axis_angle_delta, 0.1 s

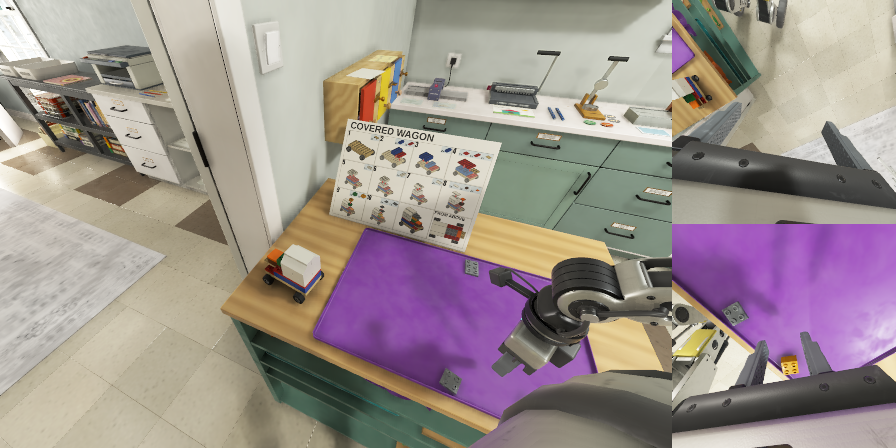R 161 -383 79, 0 0 -100, 25 -97 0, 44. L 359 291 422, 0 0 -100, 0 100 0, 110. Base. Head -24 42. Camera 116 -34 559, 68 -30 -67, -41 -91 0

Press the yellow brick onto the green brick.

right position: -5.1 -1.0 -1.2; rotation: 0.10 0.17 -0.98 2.5
left position: 0.0 0.0 0.0
base: 0.0 0.0 0.0
